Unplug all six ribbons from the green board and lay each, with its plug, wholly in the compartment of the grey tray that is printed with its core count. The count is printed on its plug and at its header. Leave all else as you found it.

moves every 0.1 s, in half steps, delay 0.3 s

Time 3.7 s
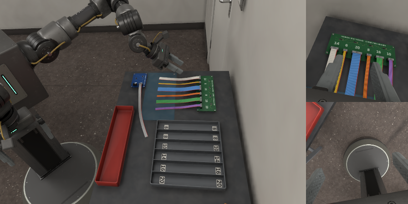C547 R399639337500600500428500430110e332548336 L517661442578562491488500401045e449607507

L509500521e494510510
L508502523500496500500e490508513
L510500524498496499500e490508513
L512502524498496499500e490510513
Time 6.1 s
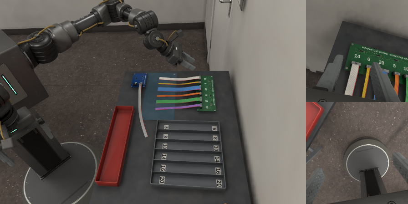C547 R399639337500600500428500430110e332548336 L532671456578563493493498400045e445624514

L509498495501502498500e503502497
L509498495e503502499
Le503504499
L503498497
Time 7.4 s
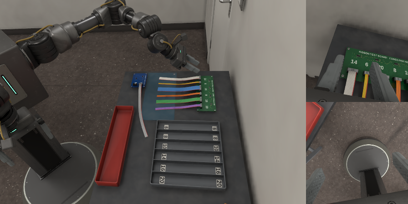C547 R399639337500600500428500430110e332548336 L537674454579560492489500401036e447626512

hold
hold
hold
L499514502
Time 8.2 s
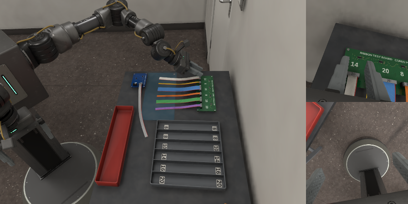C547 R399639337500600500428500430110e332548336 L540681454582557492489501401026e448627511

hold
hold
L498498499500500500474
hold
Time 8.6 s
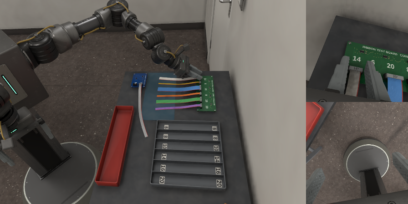C547 R399639337500600500428500430110e332548336 L540686454581558491489500401026e448628511

hold
hold
hold
hold
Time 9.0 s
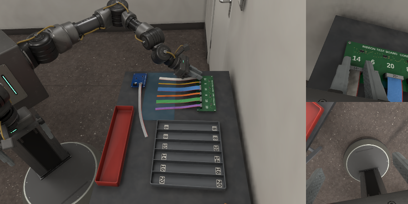C547 R399639337500600500428500430110e332548336 L540686454581558491489500401021e448628511

L500490500
L500480500
L500468500
L497452501
L493428501
L487424499
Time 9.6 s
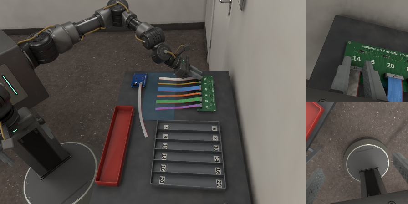C547 R400639337500600500428500430110e332548336 L540686454580559491489500401021e448628511

L489410500
L487398501
L483390499
L480390490
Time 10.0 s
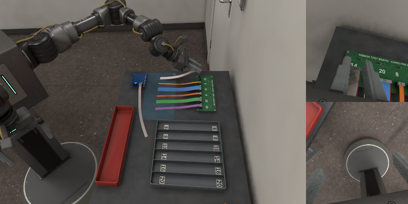C547 R399639337500600500428500430110e332548336 L539673454581557491489500401021e446626513

L480400466
L480416444
L485448433
Re500500500 L488476434e533468453
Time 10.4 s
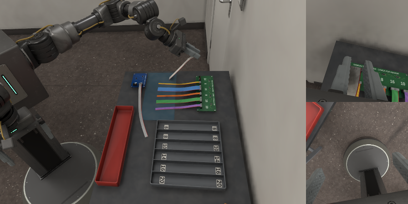C547 R399639337500600500428500430110e332548336 L536652454581557491489499401021e447624511

L491490438501500498500e523460460
L489490433e520446458
L487496412e527442440
L485500396e530436422
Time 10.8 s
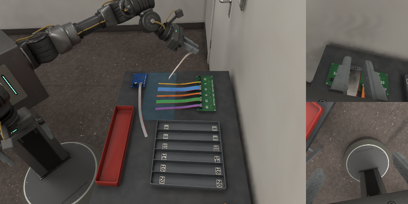C547 R400639337500600500428500430110e332548336 L532641442581558491489500401021e455620501

L485504385e529430410
L485502385e522424401
L484502387e512416394
L483502391499500497500e505424389
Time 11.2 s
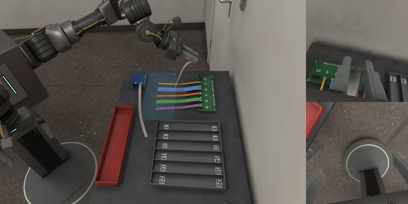C547 R399639337500600500428500430110e332548336 L530640428582557491489500401021e460608489

L483500391e504444387
L484502387e503464384
L485504385e499476383
L486502388e488472382
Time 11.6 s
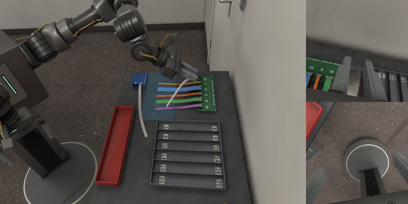C547 R399639337500600500428500430110e332548336 L526640403582556491490500401021e463592468

L483500389501500498500e482474382
L483500389e479486385
L483502391e478500391
L486502399e476506401
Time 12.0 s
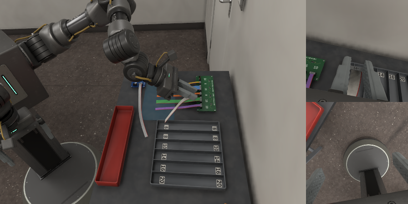C547 R400639337500600500428500430110e332548336 L523641380582556491489500401021e462586444

L490500416499502497500
L492500440
L494500472
hold
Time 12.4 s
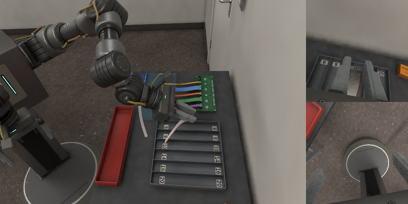C547 R399639337500600500428500430110e332548336 L519642358583555492490500401021e457585421

hold
hold
hold
L502526501500498500500
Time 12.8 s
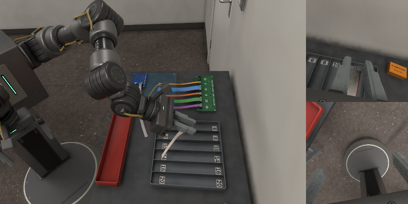C547 R399639337500600500428500430110e332548336 L518642350583554491489500401021e454586414

L507554503
L532578502
L558588500
L569594501e526578496
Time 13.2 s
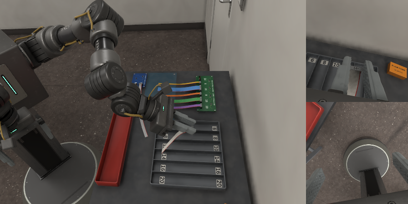C547 R399639337500600500428500430110e332548336 L518643350583554491489500401021e455587413

L567594500e524582495
L563596500e523592497
L555596499
L536586502
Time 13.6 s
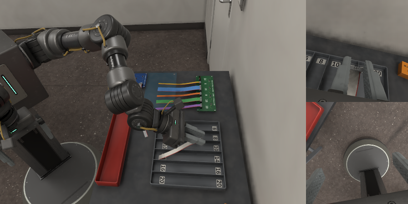C547 R399639337500600500428500430110e332548336 L528660350583555492490500400021e459599411

L518564499500502500510
L505534498500500500505
hold
hold
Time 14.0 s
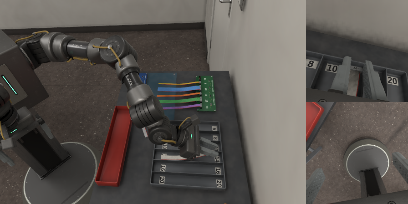C547 R400639337500600500428500430110e332548336 L538680350583555492490500400021e462615409

hold
hold
L499476502
L498452510
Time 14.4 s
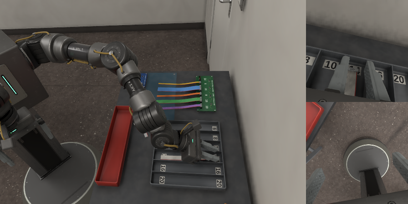C547 R399639337500600500428500430110e332548336 L539684349583555492490500400026e462619408

L499450545
L498470582499500502491
L500488608
L500498615500502504500
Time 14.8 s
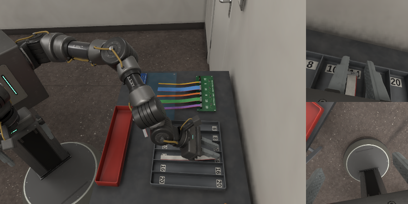C547 R399639337500600500428500430110e332548336 L539678351583555492490500401026e462616410

L498504614e520496623
L498502614500500504500e514506623
L498502614e504504621
L498502614500500504500
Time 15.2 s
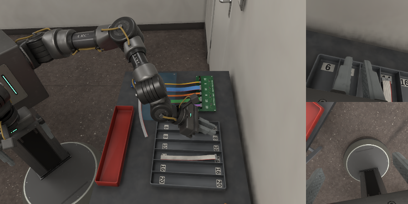C547 R400639337500600500428500430110e332548336 L539676369583556491490500401017e468610430

L498502614
L498502614500500504500
L498502614e476528620
L498502614
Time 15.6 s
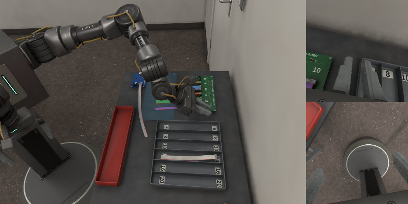C547 R399639337500600500428500430110e332548336 L539676395581558491489500401017e470610455

L499502612501500503500
L499500612
L498506610498500504500
L498512608
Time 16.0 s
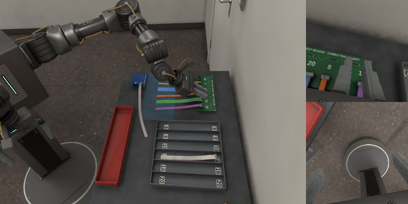C547 R399639337500600500428500430110e332549336 L539676418580560491489500401017e465615479

L499524586499500502500
L499532560
L498534530
L500530511
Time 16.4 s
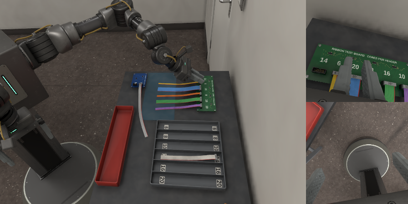C547 R399639337500600500428500430110e332549336 L540678440579561491489499401017e456622500

L500520500
L499514497
hold
L500502500
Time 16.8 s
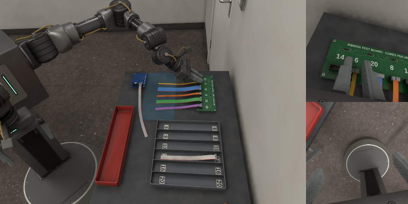C547 R399639337500600500428500430110e332549336 L540685446578561491489499401017e452626506

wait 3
L498500499500500500483
hold
hold
L500498500
hold
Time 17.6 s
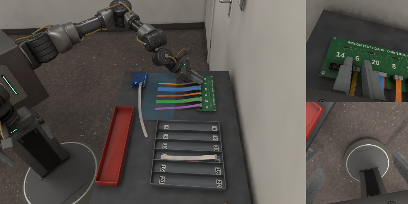C547 R399639337500600500428500430110e332549336 L540686446578561491489499401017e452626505

hold
L500494500
L500484500
L500472500
L500462500501500498500
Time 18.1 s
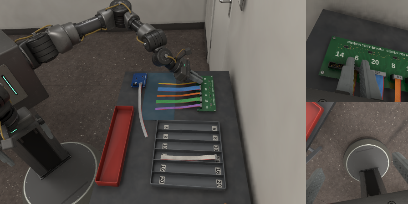C547 R399639337500600500428500430110e332549336 L540686446578562491489499401011e453626505

L496452500
L491434501
L487410501
L484394502
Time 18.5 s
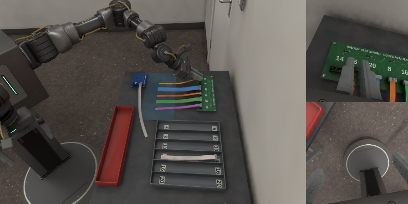C547 R399639337500600500428500430110e332549336 L539681446578561491489500401011e452626506

L482386497
L480386490
L479394472e521448465
L477410445
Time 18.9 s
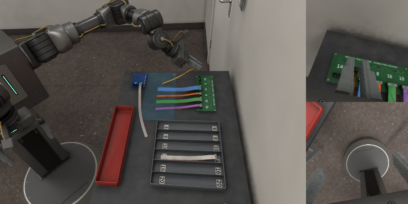C547 R399639337500600500428500430110e332549336 L537662446578561491489499401011e451624507

L476436416
L477468395e533422421
L479490385e527416414
L480498386e520412404
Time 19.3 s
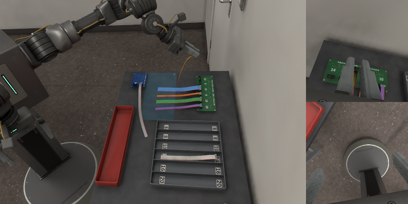C547 R399639337500600500428500430110e332548336 L532642439578561491489499401011e455615501

L480502388e519430397
L480502388e517444392
L479506385e511448385
L480506386e503448384
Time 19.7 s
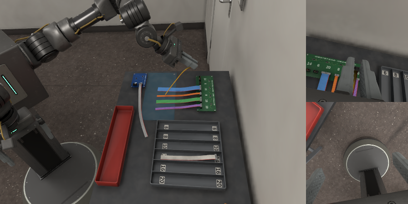C547 R399639337500600500428500430110e332548336 L528640419579561492489500401011e460599483

L482502397502500501500
L485500416
L488502445
L493502475
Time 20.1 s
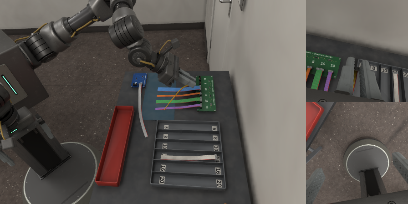C547 R400639337500600500428500430110e332548336 L523641394578561492489500401011e462587461

L498500495
hold
L500498500
hold
